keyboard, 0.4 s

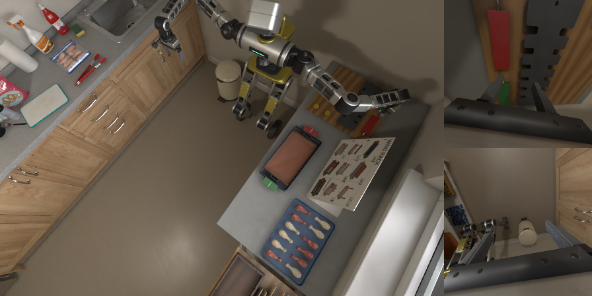R -378 999 944, 0 100 0, -81 0 58, 110. L 791 1167 615, 7 97 24, -65 -13 75, 59. Base. Camera 1281, -9 94 32, 100 9 0

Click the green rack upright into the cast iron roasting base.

L> d79 f26 w51 i4 q7 l11
